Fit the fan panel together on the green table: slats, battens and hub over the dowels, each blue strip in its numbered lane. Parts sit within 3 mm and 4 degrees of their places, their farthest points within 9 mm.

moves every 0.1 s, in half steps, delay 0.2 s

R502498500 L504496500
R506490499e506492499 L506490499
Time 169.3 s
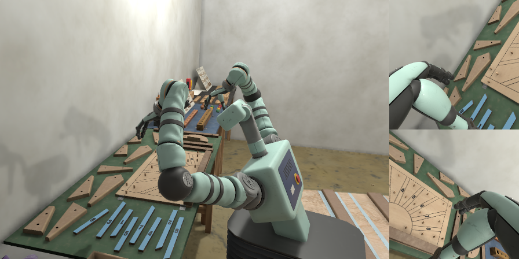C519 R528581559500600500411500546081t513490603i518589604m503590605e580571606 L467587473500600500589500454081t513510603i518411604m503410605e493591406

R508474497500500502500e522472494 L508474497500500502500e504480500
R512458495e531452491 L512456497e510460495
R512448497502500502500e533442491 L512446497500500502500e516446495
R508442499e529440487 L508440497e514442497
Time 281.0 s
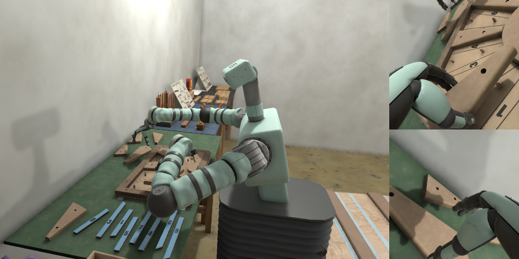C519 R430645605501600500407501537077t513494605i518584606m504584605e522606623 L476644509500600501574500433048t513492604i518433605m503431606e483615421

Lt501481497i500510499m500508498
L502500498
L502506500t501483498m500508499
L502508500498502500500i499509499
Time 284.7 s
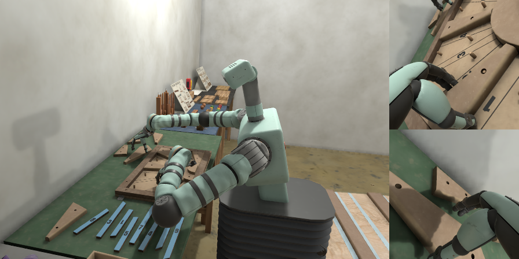C519 R428656604500600500407500537076t513495605i518583606m504583605e521611621 L475656509499600499573499431051t513494605i518432605m503429606e487623420

Rt500516501i499491501m500495500 L487442489500496500500t500503500i500495500m500496500
Rt501521499i499486500m500491499 L455446468500490500500t500505500i499493500m500494500
Rm500492500 L425462448500486500500m500497500
Rm500492500 L410478438500482500500t500502500
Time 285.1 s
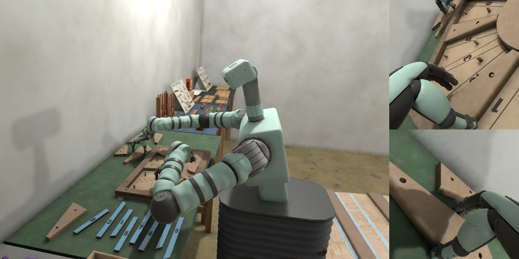C519 R428658604500600500407500537063t513503605i518577606m504580605e521613620 L474649508499600499573500432060t513498605i518426605m503424606e485618419

R502492498t500519499i500489500m500492500 L406492434500480500500i500499500
R502482500 L406498436500480500500
R504466498500498500500 L406498436500480502500
R507448491500492500500 L406496434500480502500
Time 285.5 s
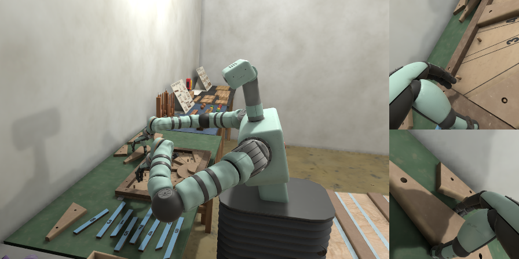C519 R428658604500600500407500537061t513504605i517576606m503578605e521613620 L455644496500600499581499442067t513500605i517421605m503421606e489611410

R510436479500484500500 L406496434500482502500
R516444456500466500500 L406498436500482502500
R523462438500450500500 L406500436500480502500
R524480432500442500500 L406498436500480502500
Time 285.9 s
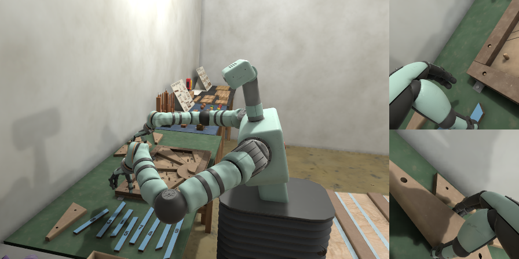C519 R429649602500600500405500531061t513504605i518576606m503578605e522609622 L433644481501600500589499454067t513500605i518421605m503421606e491609407

R526492429500440500500 L406498436498480502500
R526496427500442500500 L406500438498480502500
R526496427500442498500 L410502440500482502500
R526496427498440498500 L429506452500486502500
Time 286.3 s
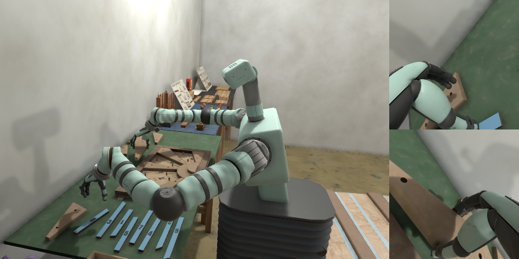C519 R434644587499600501401500490061t513504605i518576606m503578605e523608624 L411644467501600500595499468067t513500605i518421605m503421606e488609410

R526496427498440500500 L451510466498488502500
R528498427500440500500 L474506484
R528498429500442500500
R526496429498442498500
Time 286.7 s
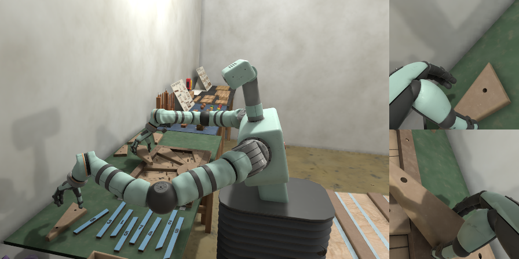C519 R439644571500600500415500447061t513504605i518576606m503579605e521610621 L395646456501600501598499479067t513500605i518421605m503421606e483609417

R526496427498440498500
R526496427500442500500
R526496429500442500500
R526496429500442500500
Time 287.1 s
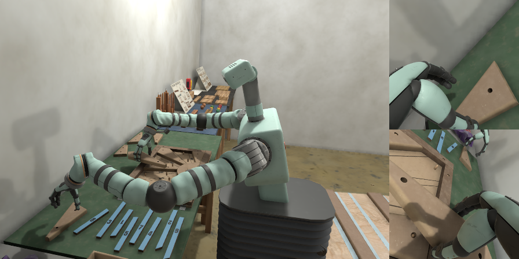C519 R444644555500600500447500415061t513504605i518576606m503578605e516612614 L394646456500600500598500480067t513500605i518421605m503421606e483609418

R526496429500444500500
R526496429500442500500
R526498431500442500500
R526502431500444500500
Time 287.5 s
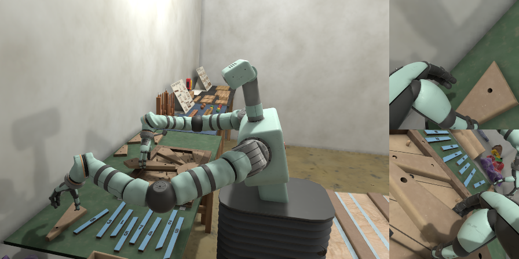C519 R449644539500600501489501401061t513504605i518576606m503579605e508613603 L394647456500600500598500480067t513500605i518421605m503421606e483609418

R526508431500446500500
R523520444500454500500
R517526460500466500500
R510514481498482500500
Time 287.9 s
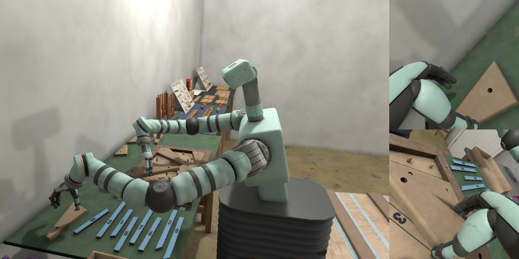C519 R454645523500600500533500406061t513504605i518576606m503579605e502612587 L394647456500600500598500480067t513500605i518421605m503421606e483609418

R506502497
hold
R502496502
hold
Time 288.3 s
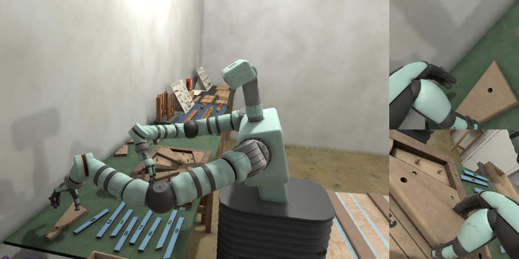C519 R456650518500600500548500412061t513504605i518576606m503579605e500613580 L394647456500600500598500480067t513500605i518421605m503421606e483609418

Rt500523498i500486500m500491499
R502500504t501534495i500479499m500487499
R503504506500500502500t501535494i499478499
R505506506t502537492i499477497m500485498
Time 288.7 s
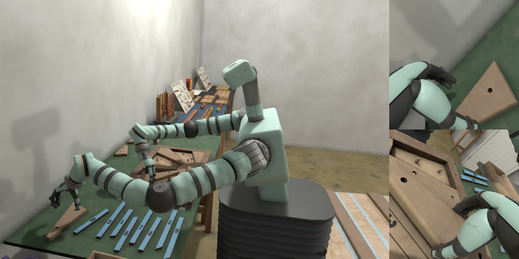C519 R456650517500600500548500412061t513504605i518576606m503578605e500613580 L394647456500600500598500480067t513500605i518421605m503421606e483609418

R504506502
R502506500
R502506502
R502508502
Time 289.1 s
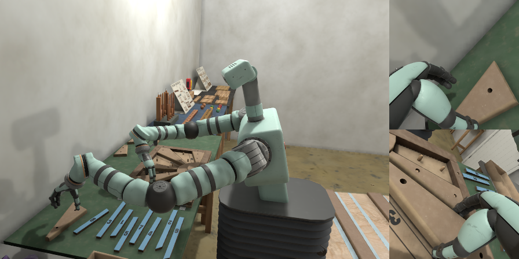C519 R456652518499600500548500412059t512504605i518575606m503578605e501615581 L394647456500600500598500480067t513500605i518421605m503421606e483609418

R502510502
R502512502
R502508502
R502506502
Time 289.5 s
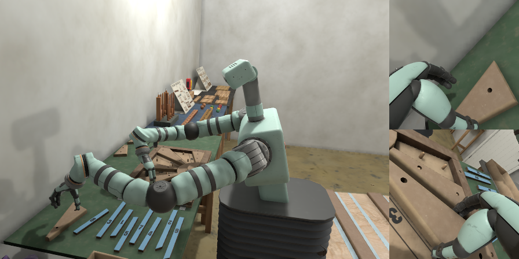C519 R456654518499600500548500412059t513504605i518575606m503578605e501616580 L394647456500600500598500480067t513500605i518421605m503421606e483609418

R502506500
R502510500
R502496502
hold
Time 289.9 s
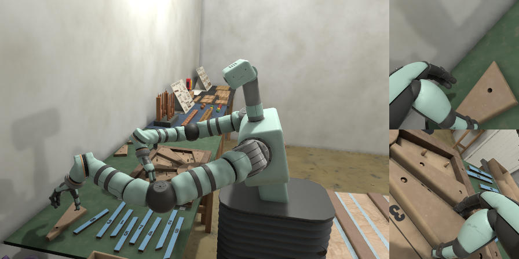C519 R456656518499600500548500412059t513504605i518575606m503578605e501617580 L394646456500600500598500480067t513500605i518421605m503421606e483609418

hold
hold
hold
hold
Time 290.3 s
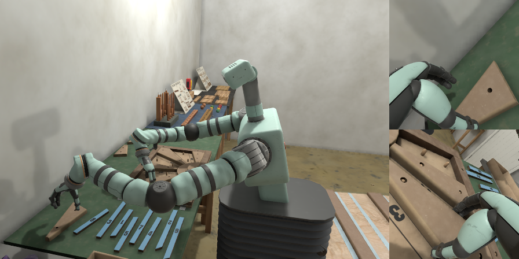C519 R456656518499600500548500412059t513504605i518575605m503577605e501617580 L394647456500600500598500480067t513500605i518421605m503421606e483609418

Rt501534494i500480498m500488499 L502518502
Rt500516499i500491500m500494500 L502540502
Rt500499500i500501500m500500501 L504544502
Rt500499500m500501500 L504534502t500498500i500503500m500502500
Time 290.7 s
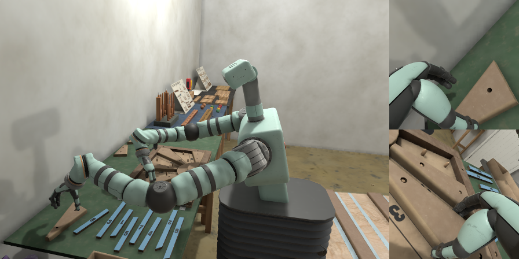C519 R456656518499600500548500412059t513504605i518575605m503577605e501617580 L394648456500600500598500480067t513500605i518421605m503421606e483610418

Rt500499500i500501500m500501500 L504524502t500492500i500508500m500508500
R502492502500502500500t500499500i500502500m500502499 L504516502t500498500i500501500m500500499
R502466504500506500500t500497500i500504500m500504500 L502506502t500491500i500505500m500502499
R505440510500514502500i500502500m500501500 Lt500497500i500504500m500504500
